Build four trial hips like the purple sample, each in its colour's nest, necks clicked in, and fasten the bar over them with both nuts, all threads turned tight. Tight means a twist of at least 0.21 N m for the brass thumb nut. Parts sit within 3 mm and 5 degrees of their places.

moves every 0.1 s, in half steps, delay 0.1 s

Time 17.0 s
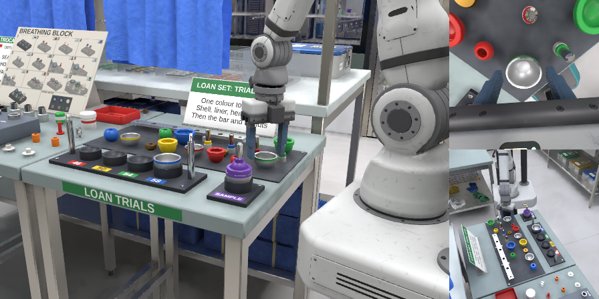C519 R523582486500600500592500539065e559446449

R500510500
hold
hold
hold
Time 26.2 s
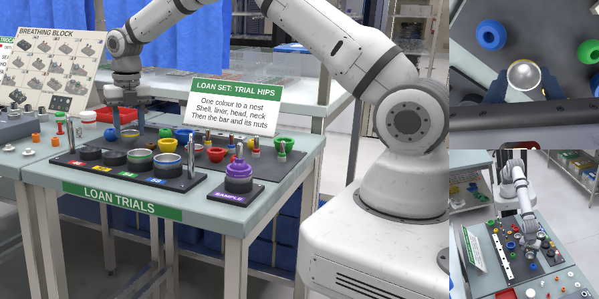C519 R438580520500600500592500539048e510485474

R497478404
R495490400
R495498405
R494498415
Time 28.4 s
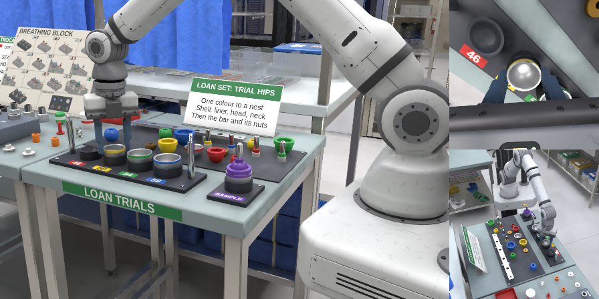C519 R437581486500600500592500539048e510474457

R500502500500500500509
hold
R500500500
hold
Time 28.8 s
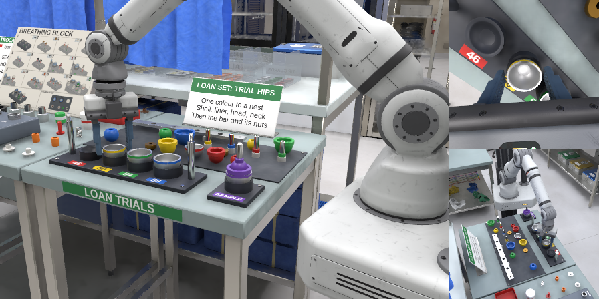C519 R437581486500600500592500539057e510474457

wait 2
R501472501
R510446504
R544448517
R583470528
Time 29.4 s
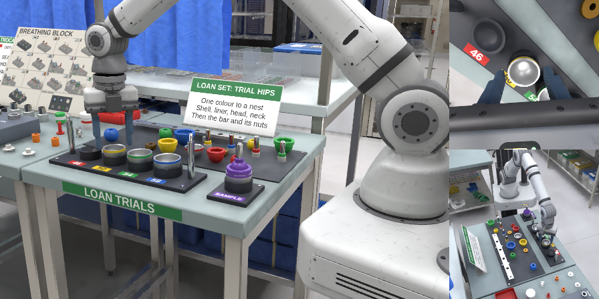C519 R438575487500600500592500539057e513472456

R605488537
R610494540
R609500541
R608502540
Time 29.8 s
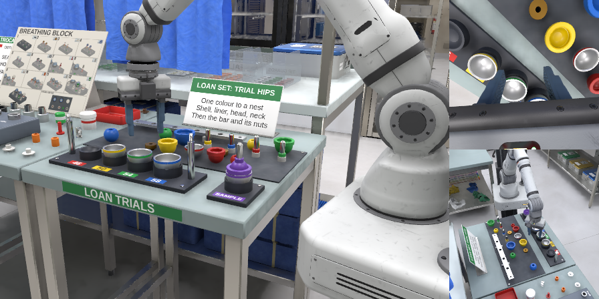C519 R457572494500600500592500539057e525462458

R602508537
R592516534
R557528521
R523538508
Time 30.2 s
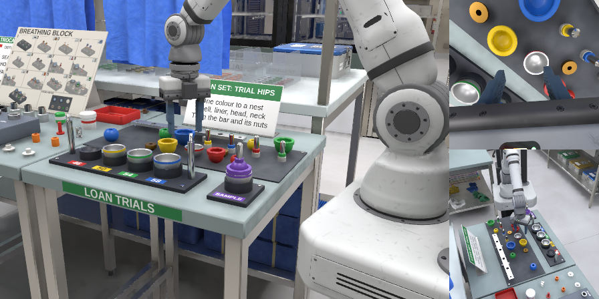C519 R478573502499600500592501539057e537456460

R501534501
R500522500
R500508500
hold
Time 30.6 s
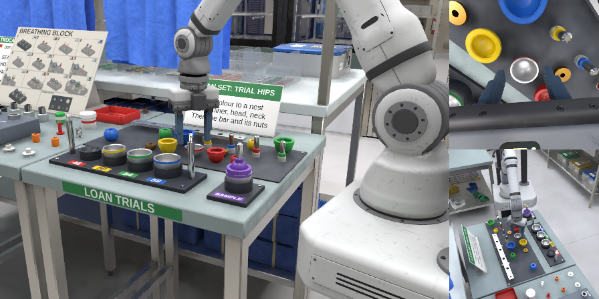C519 R481580503500600500592500539057e535458462

hold
hold
R501508499
R501516499
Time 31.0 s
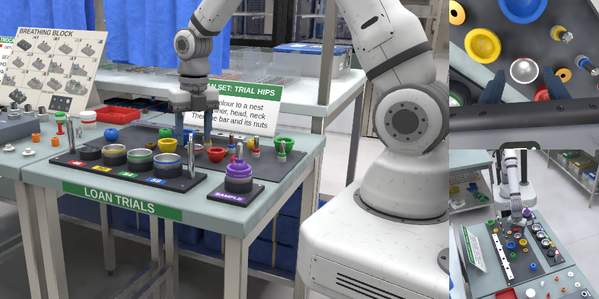C519 R481580503500600500592500539057e535458462

R501520499
R500518500
R500512500
R500508500
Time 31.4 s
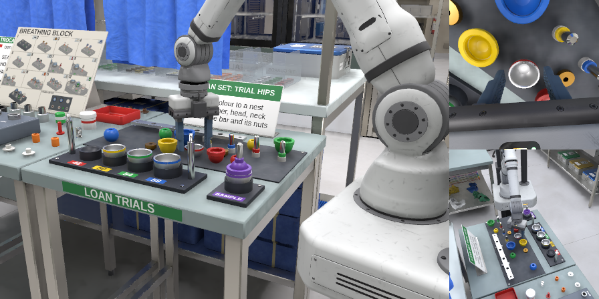C519 R481584503500600500592500539057e533459463

hold
hold
R500500500500500500484
hold
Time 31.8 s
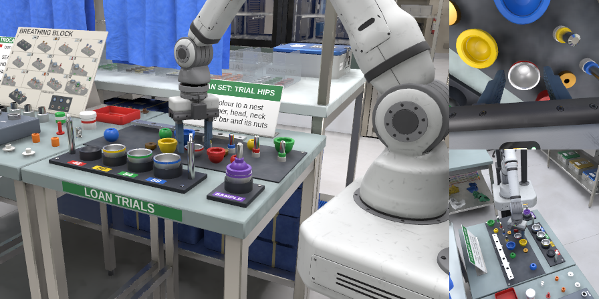C519 R481585502500600500592500539057e533460464

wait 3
R500500500500500500494
hold
hold
R494474500
R483446498
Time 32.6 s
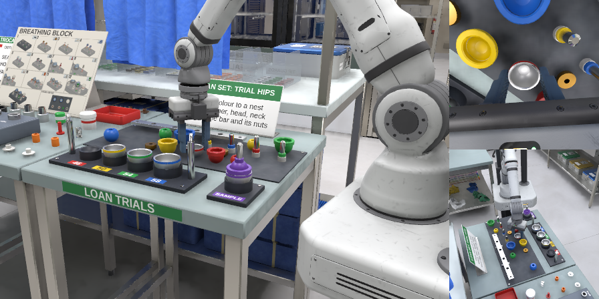C519 R481585503500600500592500539045e533460464

R454432493
R423438489
R400456487
R391472485
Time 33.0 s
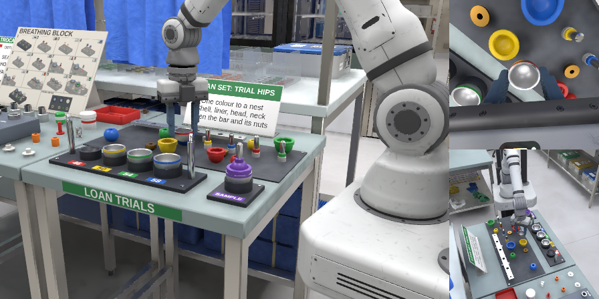C519 R472573501500600500592500539045e533458460

R386486484
R386496484
R386502484
R388506486
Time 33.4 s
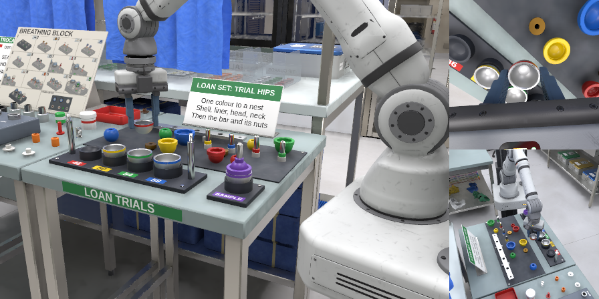C519 R449569498501600500592499539045e520466460

R393512485
R403518486
R429522491
R456524494
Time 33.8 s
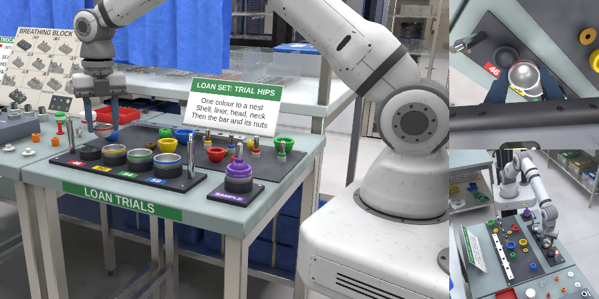C519 R427571495501600500592499539045e506480461

R481520496
R494514497
R500506500
R501502501
